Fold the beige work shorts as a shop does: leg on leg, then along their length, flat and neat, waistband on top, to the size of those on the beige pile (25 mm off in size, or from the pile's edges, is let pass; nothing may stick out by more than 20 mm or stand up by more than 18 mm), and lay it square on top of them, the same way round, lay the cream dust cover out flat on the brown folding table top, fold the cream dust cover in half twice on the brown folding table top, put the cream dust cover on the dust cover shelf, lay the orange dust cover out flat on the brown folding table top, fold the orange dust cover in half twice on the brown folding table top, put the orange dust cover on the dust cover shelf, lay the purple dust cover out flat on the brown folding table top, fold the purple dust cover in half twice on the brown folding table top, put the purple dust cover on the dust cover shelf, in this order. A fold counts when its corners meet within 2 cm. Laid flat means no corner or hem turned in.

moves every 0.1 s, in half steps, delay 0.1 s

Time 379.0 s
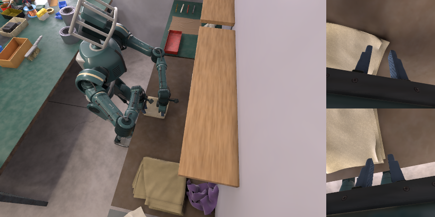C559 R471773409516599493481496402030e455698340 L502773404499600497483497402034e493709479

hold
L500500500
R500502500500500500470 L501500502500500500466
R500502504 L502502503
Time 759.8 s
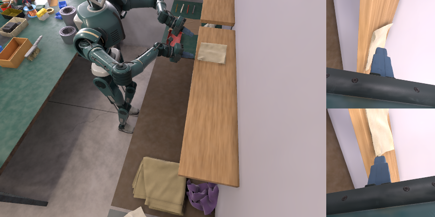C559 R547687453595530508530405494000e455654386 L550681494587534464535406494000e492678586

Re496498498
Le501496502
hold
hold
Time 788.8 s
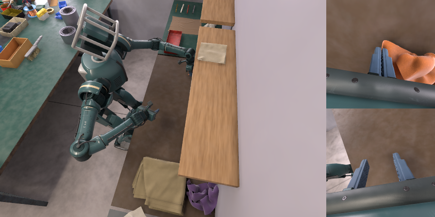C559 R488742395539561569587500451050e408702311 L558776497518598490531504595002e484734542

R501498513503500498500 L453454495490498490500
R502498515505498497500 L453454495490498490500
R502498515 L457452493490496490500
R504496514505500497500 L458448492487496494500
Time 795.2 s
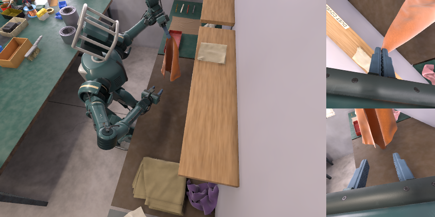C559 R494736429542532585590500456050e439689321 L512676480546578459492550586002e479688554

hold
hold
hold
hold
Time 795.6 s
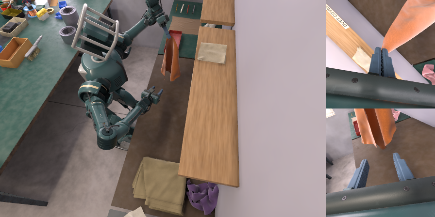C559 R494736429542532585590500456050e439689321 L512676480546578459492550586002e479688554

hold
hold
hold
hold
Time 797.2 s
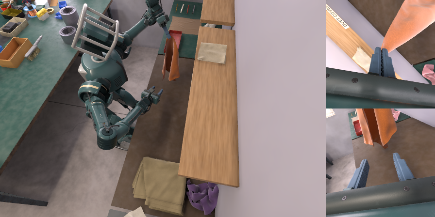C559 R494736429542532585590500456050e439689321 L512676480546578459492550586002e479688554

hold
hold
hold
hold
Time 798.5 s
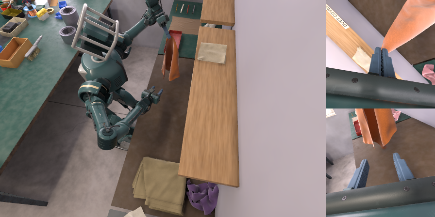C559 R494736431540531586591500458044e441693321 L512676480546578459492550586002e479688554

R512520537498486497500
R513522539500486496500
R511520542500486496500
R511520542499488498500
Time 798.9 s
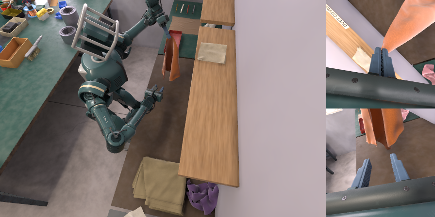C559 R497741439532531590594498467040e448710324 L512676480546578459492550586002e479688554

R511518542499490498500
R511520542500490496500
R511518542500492496500
R507514540499492498500
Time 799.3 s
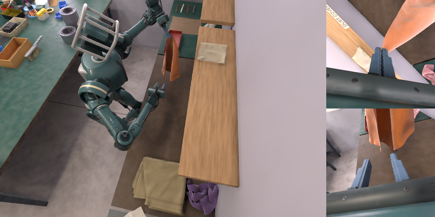C559 R499745448525531592597495475040e456716331 L512676480546578459492550586002e479688554

R506512534499494498500
R505510525499496498500
R503506517
R501502509500498500500
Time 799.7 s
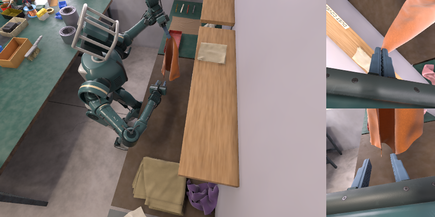C559 R500747455522531592598494479040e460718336 L512676480546578459492550586002e479688554

hold
hold
R502500499
hold
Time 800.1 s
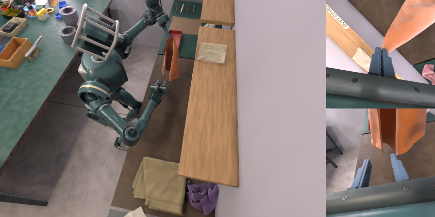C559 R500747456521531593598494480040e460719336 L512676480546578459492550586002e479688554

hold
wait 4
R500502504500500500490
R502504511
R506506518
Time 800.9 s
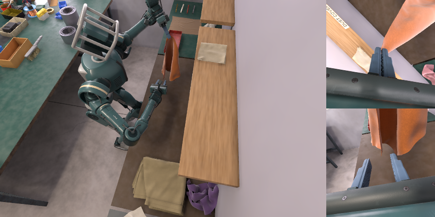C559 R500748457521531593598494480031e461719337 L512676480546578459492550586002e479688554

R508508521e524478521
R507510524e527476526
R509508523499502498500e524480525
R508508521e520484523
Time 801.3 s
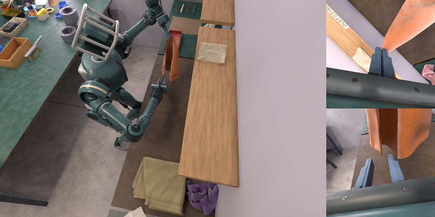C559 R502750462522531592598493479030e466715342 L512676480546578459492550586002e479688554

R506506518e517480518
R505504513e513484515
R504504507e509490511
R500502504
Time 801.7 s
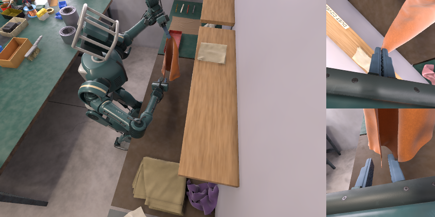C559 R503751465522531592598493479030e469712345 L512676480546578459492550586002e479688554

hold
hold
hold
R500500500500500500497
R500500500500500500497
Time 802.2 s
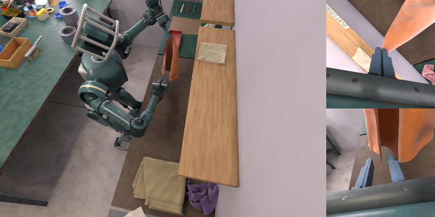C559 R503751465522531592598493479030e469712346 L512676480546578459492550586002e479688554

R500500500500500500497
hold
R500500500500500500497
hold
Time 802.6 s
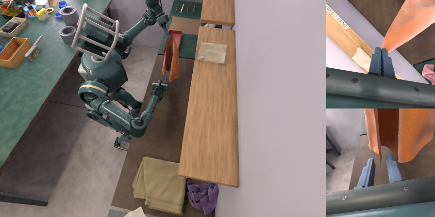C559 R503751465522531592598493479021e469712346 L512676480546578459492550586002e479688554

R500500500500500500497
hold
R500500500500500500497
hold
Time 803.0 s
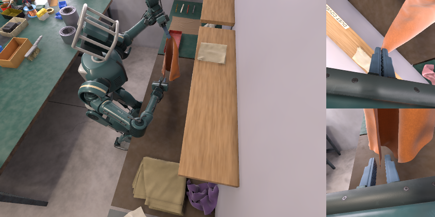C559 R503751465522531592598493479015e469712346 L512676480546578459492550586002e479688554

R500500500500500500497
hold
R500500500500500500497
hold
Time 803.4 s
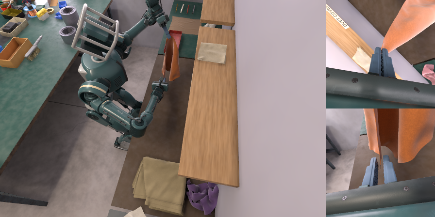C559 R503751465522531592598493479009e469712346 L512676480546578459492550586002e479688554

R500500500500500500497
hold
R500500500500500500497
hold
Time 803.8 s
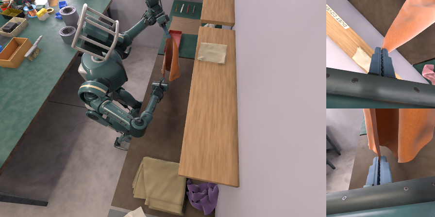C559 R503751465522531592598493479002e469712346 L512676480546578459492550586002e479688554

hold
R500500500500500500506
hold
hold
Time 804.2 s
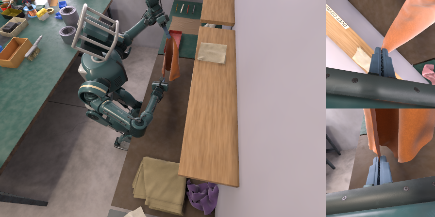C559 R503751465522531592598493479002e469712346 L512676480546578459492550586002e479688554

hold
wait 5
R500494493496500500500 L499498503498494504500
R497484483491500501500 L500494507496490509500e491488505
R496474472484500500500 L499492510494488513500
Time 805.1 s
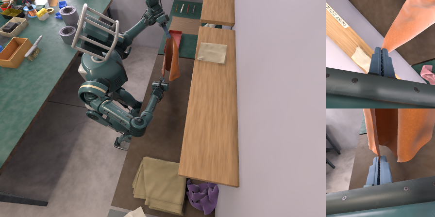C559 R503749463522534591598492479002e469706345 L512675481545579459487551585002e479687554

R495468464479502500500 L495492512493484516500e490486506
R491466461478500501500 L494494513492482518500
R487466461476500502500 L492494514492482518500
R487466461478500501500 L492496509491482517500e490490506
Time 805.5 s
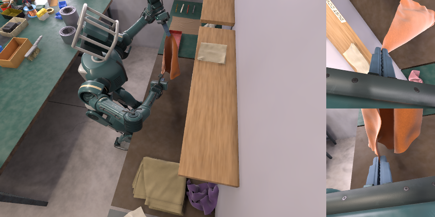C559 R501742455522549585597490480002e465687343 L511674484540582460470553579002e477685555

R489464460478500501500 L492496509491482517500e483484510
R486464460478500501500 L490498506492482518500
R486464460479500500500 L490500503492484518500
R487466461479502500500 L489502502493484516500
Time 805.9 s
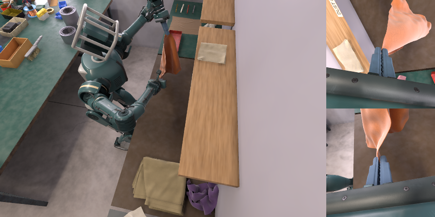C559 R498734446522562575597487482002e457678338 L509673485534584459453553570002e475682556

R487464461480502498500 L489502502492484514500
R484464461480502498500 L487504501492486514500
R483466459483504498500 L486508499492488514500
R481466460482504497500 L486510499494486513500
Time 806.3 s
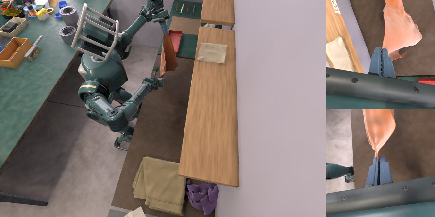C559 R495727437525571565597482482002e449671335 L506674485530585457440552561002e474683557

R481466460482502497500 L484510500494486513500
R480466461483504498500 L482510501493488511500
R478466462483504498500e461474493 L483512498493488511500
R478466462480504498500e460472495 L483512498492486514500
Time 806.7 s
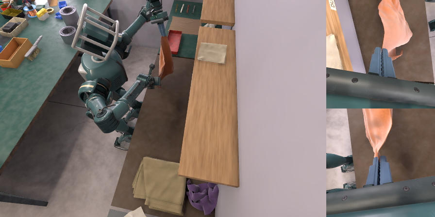C559 R490718427529580553596477482002e440666332 L502677485526585455429549550002e472684559

R478466462480504498500e463478496 L481514499493486516500
R476464463480504498500e464478498 L479516500493486516500
R476462466478504499500 L478518499492488514500
R474462467479504500500 L477524497492490514500
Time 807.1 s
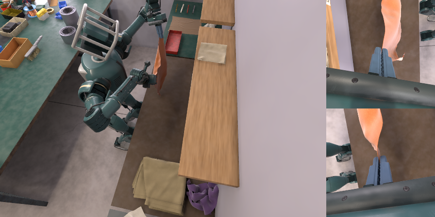C559 R486711420532585541595473482002e432661331 L498680485522585453420544541002e470686561

R474462467482504501500 L476528495494494513500
R474462467482506501500 L476532491494496513500
R475462468480506502500 L472534488494496513500
R472462472479506503500 L471538489495494515500
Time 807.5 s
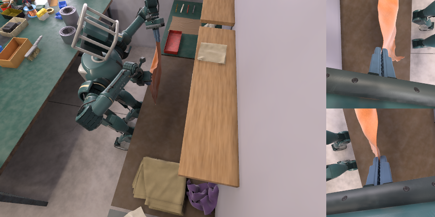C559 R480703413533590527594471483002e426658331 L493687483516585449414537536002e467690565

R468466472479506503500e488488507 L468540489493494516500
R462474478478506501500e498492508 L463536492493494516500
R459482485479506503500e503492510 L458530495494494517500
R453492495487504510500e501494506 L452524500498494517500
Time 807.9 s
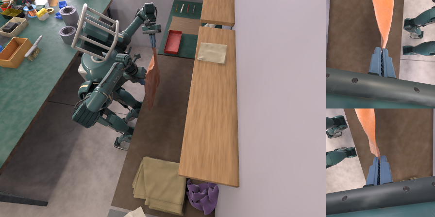C559 R472696408533594511594469483002e425656333 L484695481508584446409528529002e463694568

R446500503497502515500e503502498 L446520506505494516500
R444504507502500515500e507510492 L442514508508496514500
R444508507504500514500 L443510510508498514500
R449512508503500512500 L450508513507498512500
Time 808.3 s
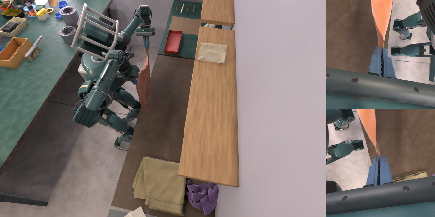C559 R460697408523597510596479482002e425657332 L472699482501586449405517527002e459694570

R457512509502500511500e502506496 L459504512505498509500
R467510507501500509500e511508496 L468502509504498507500
R480508505501500506500e511508496 L479502508503500505500
R490506503 L490500503
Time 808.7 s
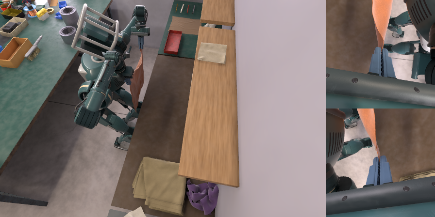C559 R453699410517598511597485482002e426658331 L465699484497588452404511526002e457694571

R497502502501500502500 L497500502
hold
hold
hold
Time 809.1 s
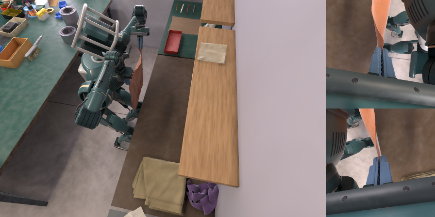C559 R452700410516598511597486482002e427658331 L464699484497588452404511527002e457694571

hold
hold
hold
hold
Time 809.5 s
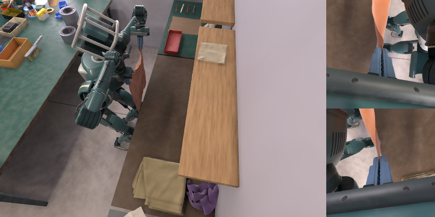C559 R452700410516598511597486482002e427658331 L464700484497588452404511527002e457694571

hold
hold
hold
hold
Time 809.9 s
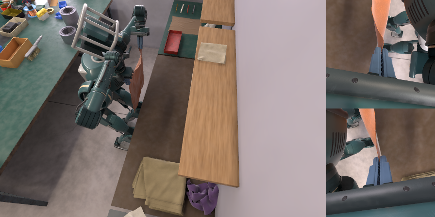C559 R452700410516598511597486482002e427658331 L464700484497588452404511527002e457694571

hold
hold
hold
hold
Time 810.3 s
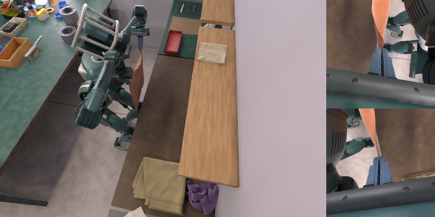C559 R452700410516598511597486482002e427658331 L464700484497588452404511527002e457694571

hold
hold
hold
hold
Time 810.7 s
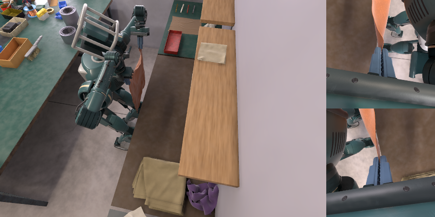C559 R452700410516598511597486482002e427658331 L464700484497588452404511527002e457694571

R500510500499500505500 L500510500500500504500
R500522500499500510500 L500524500501500509500
R500538500498500513500 L500540500501500513500
R502548499498500513500 L503548501501498513500
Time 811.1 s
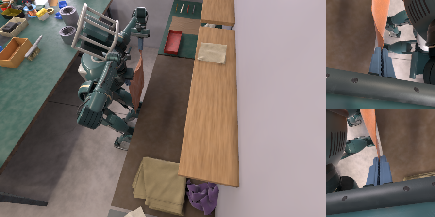C559 R452706410509599510598493482002e429659332 L464706484490587452404503527002e455697572

R503554498498500513500 L504552500501500513500
R505552497497500511500e522510501 L504554500502500511500
R511552496495498507500e518506503 L512554500503496505500
R516550495e521510504 L518550499503492501500
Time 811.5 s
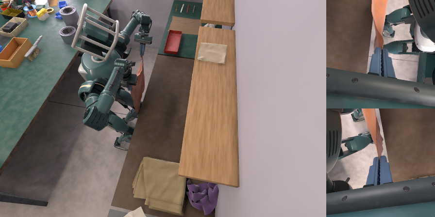C559 R454716409502600507599499483002e434662332 L466716484485587453403497525002e452700574

R522548494497500502500 L526546497503492498500
R528544493496500500500 L530544496505494497500
R534542494 L535544496503494498500
R535540493497500499500 L536542495503494498500
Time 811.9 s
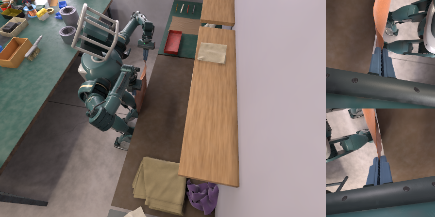C559 R460726408501600505599500483002e440665333 L472726484488588455402497520002e452702574

R535540493 L535540493503494498500
R535540493497500499500 L537538492502494496500
R537540492e521512509 L537538492502494496500
R540538493497498499500 L537538492503494498500
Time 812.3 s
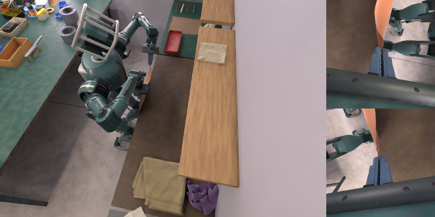C559 R467735407501600503599500483002e445669334 L480735482492590456401499516002e456704573

R540538493 L538538494503494498500
R539538491497500499500 L538538494503494498500
R539536491496500500500 L539536491
R540536493 L537538492503494498500e522502490
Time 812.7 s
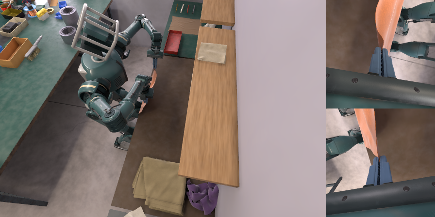C559 R476743405501600500599499484002e451673336 L489743481494591458401499513002e461706570

R540534493498500501500 L540536493503492498500
R537534492 L540534493505492497500
R537536492 L540536493506492499500
R540536493 L542536492506492499500
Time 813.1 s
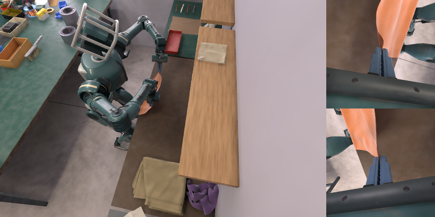C559 R485751404500600500599500484002e456677337 L497751479497592461400500507002e466707567

R543534494499498498500 L543536494507492500500
R543532494e517514513 L543534494509490499500
R542534492e516514512 L542532492508490498500e529504479
R543532491e517518509 L542532492508492498500
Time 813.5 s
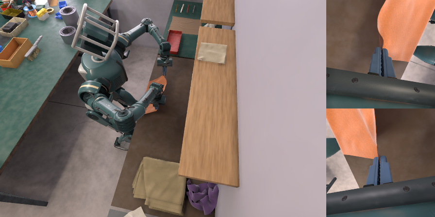C559 R494758403500600499599500485002e460681340 L507759478499594467400499500002e473709563

R542532489e518520511 L543530494507492500500
R543534491e518522511 L543532494507490500500
R544532493e519522512 L544532493509490499500
R545530490e520522514 L545530490509490499500
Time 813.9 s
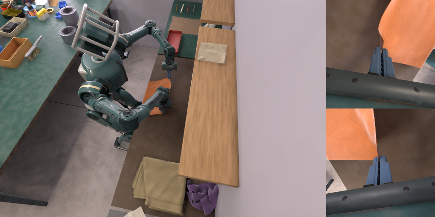C559 R503766401500600499599500485002e464685342 L516766476501596473400499493002e479711557

R545530490500498500500e516520512 L545528490509490499500
R545528490 L544528493509488499500
R546524492 L546528492509488499500
R546524492 L548524491509488499500
